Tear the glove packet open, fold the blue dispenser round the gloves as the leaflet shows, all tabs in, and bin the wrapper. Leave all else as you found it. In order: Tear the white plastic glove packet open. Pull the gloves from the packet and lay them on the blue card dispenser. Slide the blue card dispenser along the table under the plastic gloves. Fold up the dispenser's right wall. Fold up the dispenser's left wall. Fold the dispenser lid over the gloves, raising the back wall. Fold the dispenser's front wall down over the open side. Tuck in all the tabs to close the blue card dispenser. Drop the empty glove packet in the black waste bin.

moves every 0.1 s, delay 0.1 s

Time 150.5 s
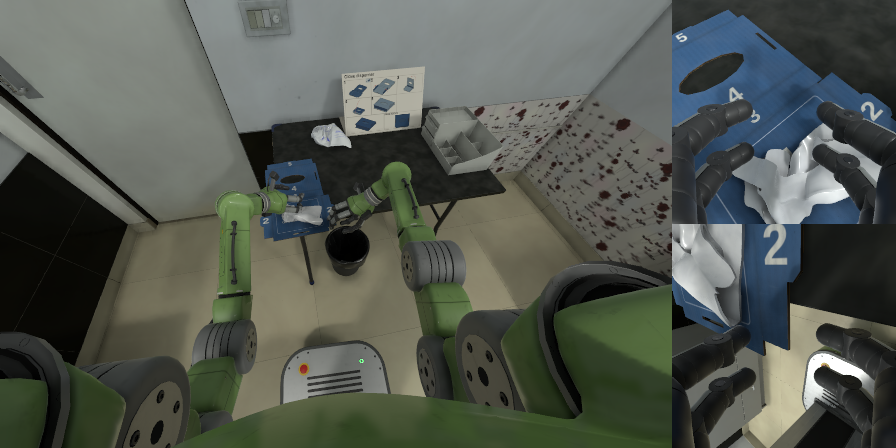C556 R503665361434573485572568516047t518469646i518531647m482531646r482469647e547602295 L464649379539562568586501450046t518531647i518469647m482469647r482531646e448626261 E493556

L500518499
L500520499
R499499499 L499518499
R493499497e498505498 L499515499e500501500
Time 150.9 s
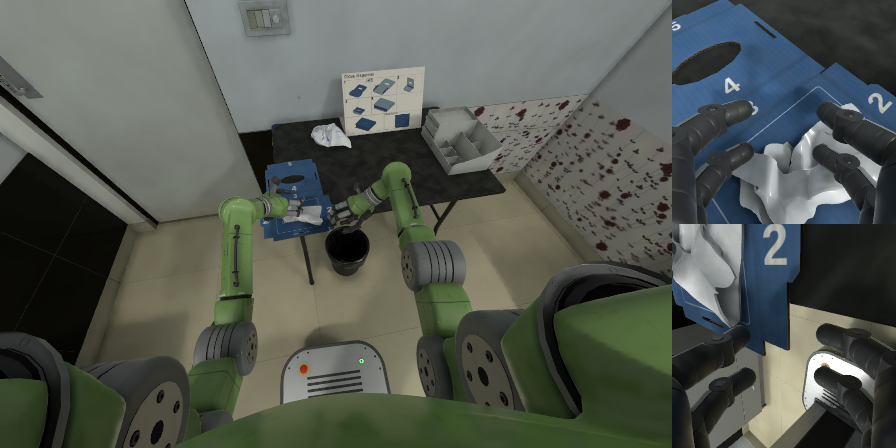C556 R503665361434573485572568516047t518469646i518531647m482531646r482469647e547602294 L464657379539562568586500450046t518531647i518469647m482469647r482531646e448628260 E493556

R486499496 L500512499e500503499
R483500495e494511496 L500510498e500502500
R484499496 L500512498
R490496497
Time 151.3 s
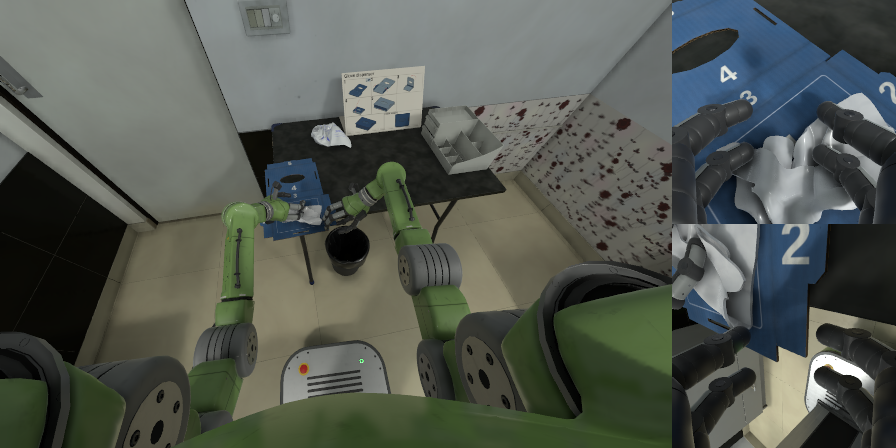C556 R498664360434573485572568516047t518469646i518531647m482531646r482469647e546605293 L463659379539562568586501450046t518531647i518469647m482469646r482531646e448628260 E493556

R495492499
R498491500500501499500 L501512498r500499501
R498490500501500497500
R496489500502500494500i500497500
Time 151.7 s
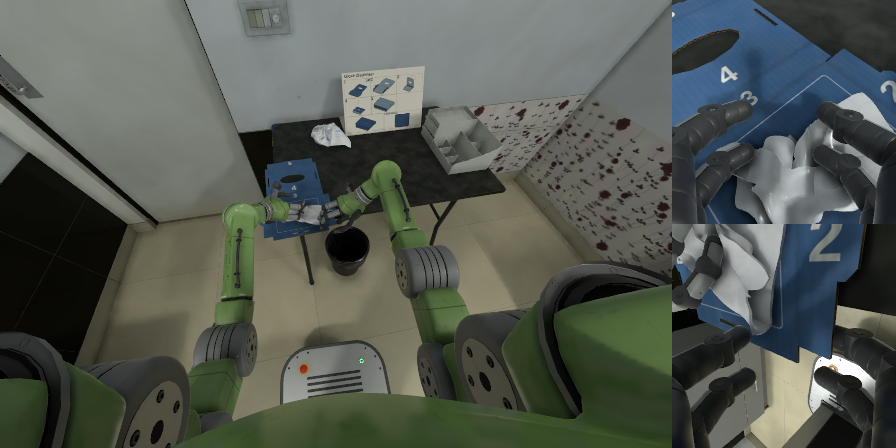C556 R495661359434574485572567516049t518469646i518533647m482531646r482469647e544604293 L463659380539561569586501450046t518531647i518469647m482469646r482532646e448628261 E493556

R494489499502500492500i500495499
R493490499502500490500i500492499
R491491499503500489500i500489498
R490493499503500489500i500486498 Lm500501501r500499501
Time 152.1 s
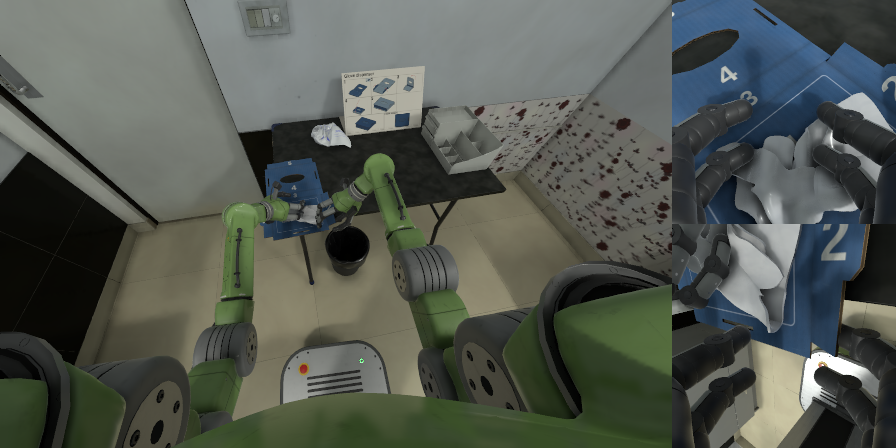C556 R493658359445582487581557518055t518469646i518540648m482531646r482469647e541601291 L463659380539561569586501450046t518531647i518469647m482469646r482531646e448627261 E493556

R489495498503500489500i500484497
R488496498503500490500i500482496
R488498498503500490500i500480496 Lm500501501
R488500498503499491500i500480496
